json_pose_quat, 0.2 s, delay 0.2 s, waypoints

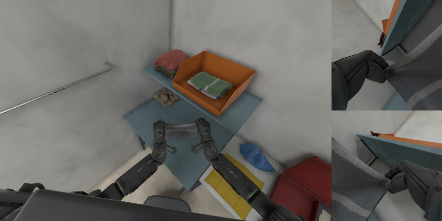R 547 -131 1001, 75 15 -64, 63 12 77, 3, tips 12 35 103, 18 50 106, 3 50 106, -10 49 101, -23 45 92. L 512 76 1000, 76 11 -64, -64 -8 -77, 2, tips 16 -35 103, 17 -50 106, 3 -49 105, -10 -44 102, -23 -46 92. Base. Head 7 50. Camera 129 7 1605, 63 8 -77, 12 -99 0
{"right": {"position": [0.547, -0.131, 1.001], "rotation": [0.269, 0.575, 0.699, 0.329], "gripper": 0.003, "thumb": [0.012, 0.035, 0.103], "index": [0.018, 0.050, 0.106], "middle": [0.003, 0.050, 0.106], "ring": [-0.010, 0.049, 0.101], "little": [-0.023, 0.045, 0.092]}, "left": {"position": [0.512, 0.076, 1.000], "rotation": [0.321, -0.680, 0.599, -0.277], "gripper": 0.002, "thumb": [0.016, -0.035, 0.103], "index": [0.017, -0.050, 0.106], "middle": [0.003, -0.049, 0.105], "ring": [-0.010, -0.044, 0.102], "little": [-0.023, -0.046, 0.092]}, "base": [0.000, 0.000, 0.000], "head": [0.122, 0.880]}

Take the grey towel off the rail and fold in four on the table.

{"right": {"position": [0.547, -0.130, 1.001], "rotation": [0.272, 0.577, 0.697, 0.328], "gripper": 0.001, "thumb": [0.014, 0.044, 0.099], "index": [0.017, 0.042, 0.103], "middle": [0.003, 0.045, 0.103], "ring": [-0.011, 0.049, 0.102]}, "left": {"position": [0.513, 0.077, 1.000], "rotation": [0.320, -0.676, 0.602, -0.280], "gripper": 0.000, "thumb": [0.014, -0.044, 0.099], "index": [0.017, -0.041, 0.102], "middle": [0.004, -0.046, 0.103], "ring": [-0.010, -0.045, 0.102], "little": [-0.023, -0.047, 0.092]}, "base": [0.000, -0.001, -0.004], "head": [0.131, 0.865]}
